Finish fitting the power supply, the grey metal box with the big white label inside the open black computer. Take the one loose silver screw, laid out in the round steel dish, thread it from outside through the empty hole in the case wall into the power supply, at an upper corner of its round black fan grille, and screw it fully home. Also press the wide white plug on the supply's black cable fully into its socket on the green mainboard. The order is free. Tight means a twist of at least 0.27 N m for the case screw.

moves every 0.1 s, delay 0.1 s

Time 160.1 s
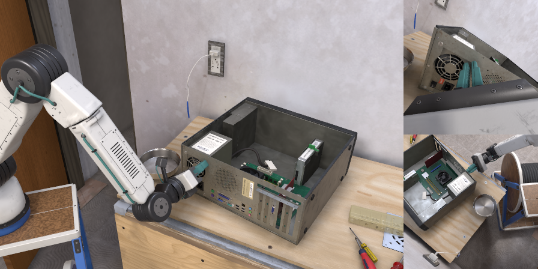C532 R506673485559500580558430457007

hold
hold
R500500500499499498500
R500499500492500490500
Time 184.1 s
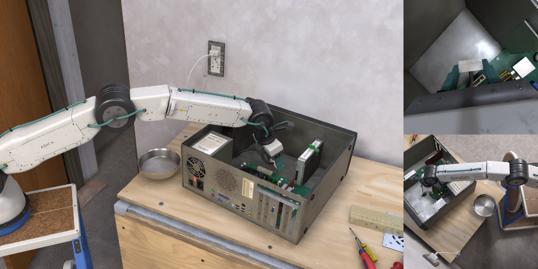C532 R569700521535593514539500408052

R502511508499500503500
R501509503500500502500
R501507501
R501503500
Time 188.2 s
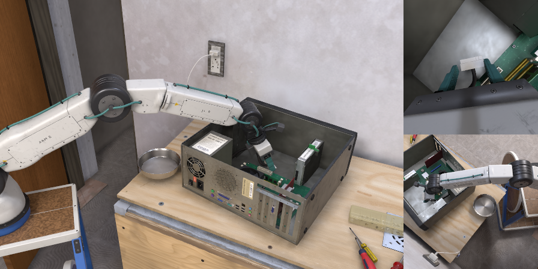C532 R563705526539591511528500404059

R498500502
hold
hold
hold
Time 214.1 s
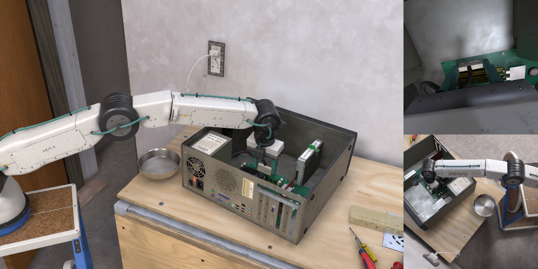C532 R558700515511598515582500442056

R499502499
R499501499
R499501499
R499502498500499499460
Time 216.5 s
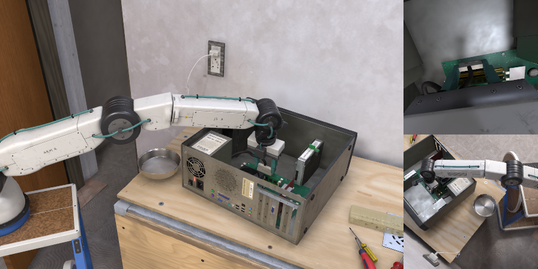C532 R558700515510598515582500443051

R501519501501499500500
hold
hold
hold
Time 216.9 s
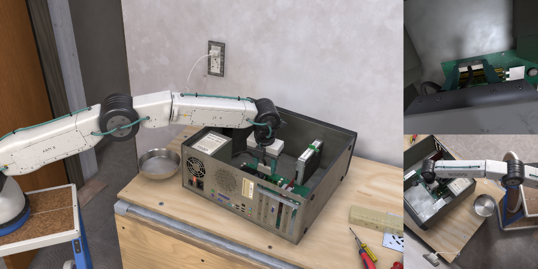C532 R558700515511598514582499443051

hold
hold
R501518502499499501500
R501518502497499503500
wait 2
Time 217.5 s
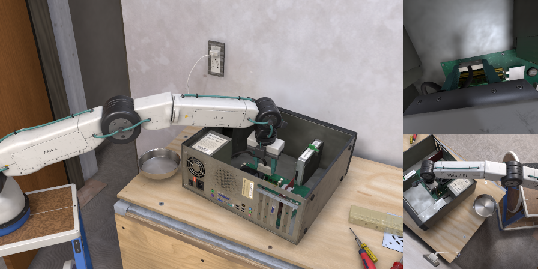C532 R558700515509599511582499443051

R501517501
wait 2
R501512501
R500508500
R500505500
R500502500
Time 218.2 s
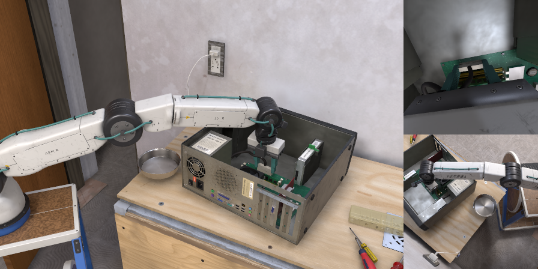C532 R558700515508599511582499443051

R500500500
R500498500
R500498500501500499500
hold
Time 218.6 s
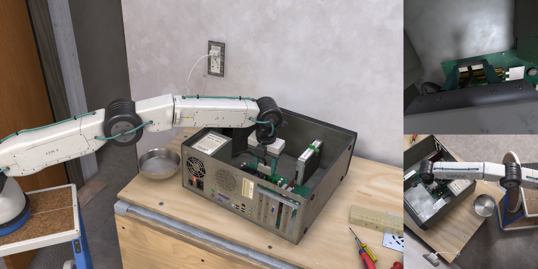C532 R558700515508599510582499443051

hold
hold
hold
R500499500
R500500499501500499510
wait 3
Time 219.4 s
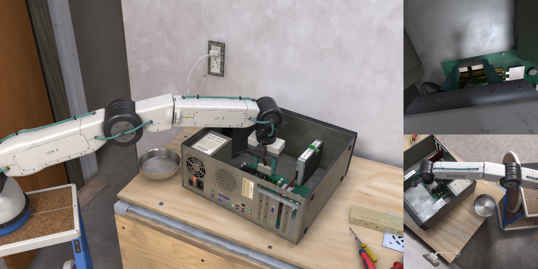C532 R558700515508599511582499443060

R499502499
hold
R500501500
R505497506504500497500
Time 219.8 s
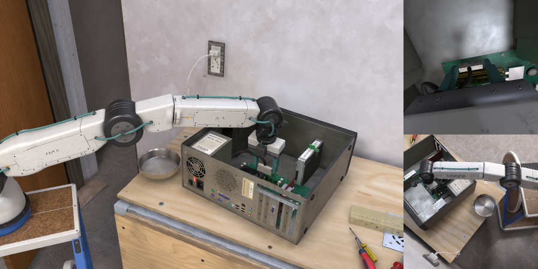C532 R558700515508599511582500442060

R510491512507502495500
R512481512508505493500
R512472510508507491500
R507464505506508491500
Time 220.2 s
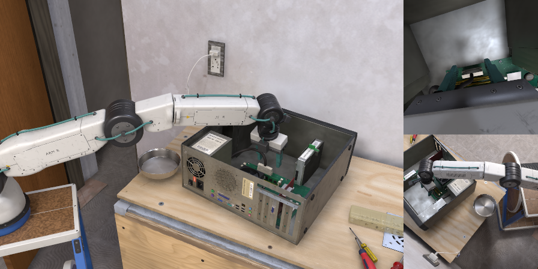C532 R563692520519596520578498437061

R501465501505509494503
R497465499505508494500
R496467496504507494508
R494466495503506495500
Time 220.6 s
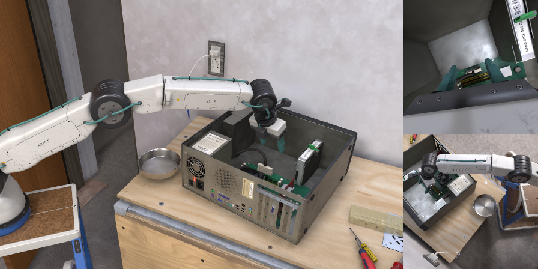C532 R563679520529593524570496429069

R492467495503506495505
R489468494504506495500
R487469493504506495506
R485470492503505495500
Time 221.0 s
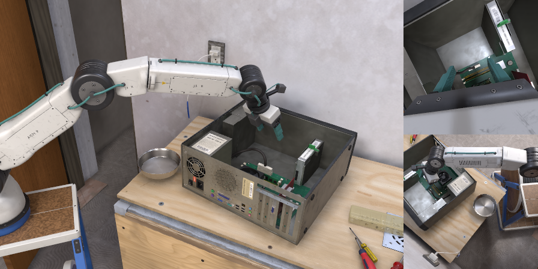C532 R558663517539588526562495422080

R484471492502505495504
R485476492502504496500
R486481494502503497500
R490487495501502498500
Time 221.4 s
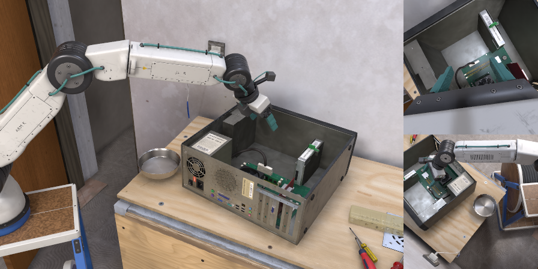C532 R553653514546585526557494418084

R494492497500501498500
R498497498
R499498500
hold
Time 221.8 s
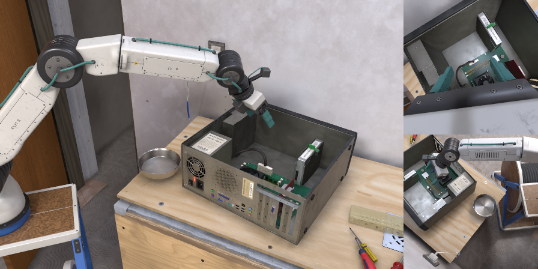C532 R550650513548584526556493417084

hold
hold
hold
hold
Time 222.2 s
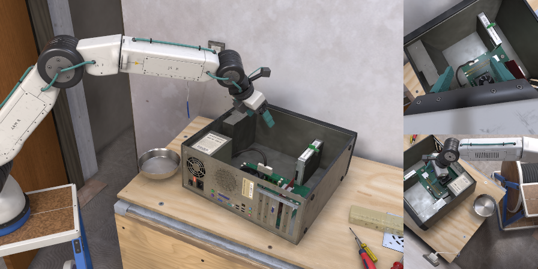C532 R550650513548584526556493417084

hold
hold
hold
hold
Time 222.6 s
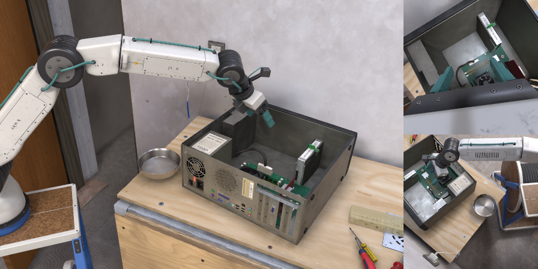C532 R550650513548584526556493417084

done
